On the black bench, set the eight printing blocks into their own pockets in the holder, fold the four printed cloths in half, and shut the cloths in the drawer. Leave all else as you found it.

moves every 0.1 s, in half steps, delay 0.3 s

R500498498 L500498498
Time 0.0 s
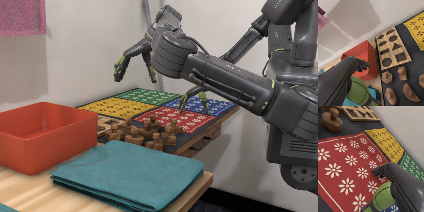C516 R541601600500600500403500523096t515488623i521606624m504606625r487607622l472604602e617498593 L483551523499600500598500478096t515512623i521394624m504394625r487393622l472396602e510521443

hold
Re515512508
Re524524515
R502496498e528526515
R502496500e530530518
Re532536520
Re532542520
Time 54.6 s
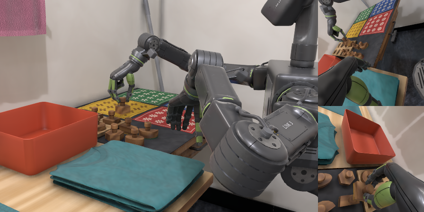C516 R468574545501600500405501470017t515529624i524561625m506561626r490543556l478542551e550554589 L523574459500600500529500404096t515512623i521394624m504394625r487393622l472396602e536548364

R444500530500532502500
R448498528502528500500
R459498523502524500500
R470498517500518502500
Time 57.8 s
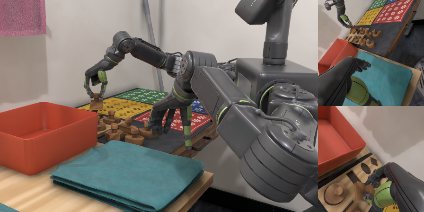C516 R443574557500600500401500517017t515529625i524561625m506560625r490543556l478542551e522553600 L512574450500600500550500413096t515512623i521394624m504394625r487393622l472396602e546548360

R535498524500506500500 B510496517
R534498522500506500500 B509496516
R530498520500506500500 B508497514
R526496517500504500500 B506498512
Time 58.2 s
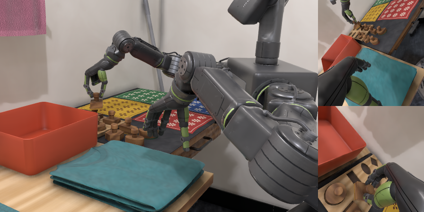C516 R443574557501600500401501517017t515529625i524561625m506560625r490543556l478542551e518554604 L510574447500600500555500417096t515512623i521394624m504394625r487393622l472396602e549548359

R523496513500504498500 B505498509
R519496510 B504498507
R511498507500502500500e509492507 B503499505
R505498505
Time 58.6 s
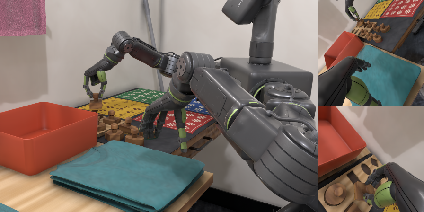C516 R443574557500600499401501517017t515529625i524561625m506560625r490543556l478542551e515554607 L508574445500600500559500419096t515512623i521394624m504394625r487393622l472396602e551548359

hold
hold
hold
hold
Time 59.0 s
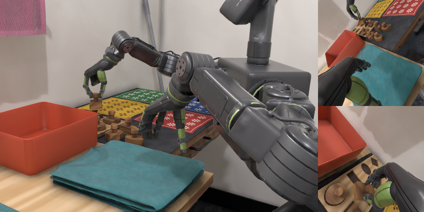C516 R443574557501600499401501517017t515529625i524561625m506560625r490543556l478542551e514553608 L508574444500600500560500420096t515512623i521394624m504394625r487393622l472396602e552548359

R488498503
R475500507
R462500512502500502500
R452500514502500504500
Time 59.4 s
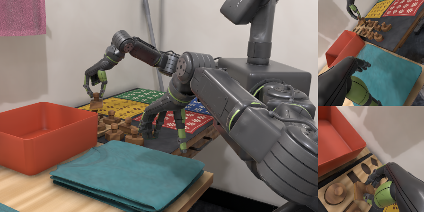C516 R443574557501600499401501517017t515529625i524561625m506560625r490543556l478542551e514553608 L508574444500600500560500420096t515512623i521394624m504394625r487393622l472396602e552548359

R448500516
R446500516502498504500
R444500515t502521493i498491497m500489495
R444500517502500504500t502522493m499488495
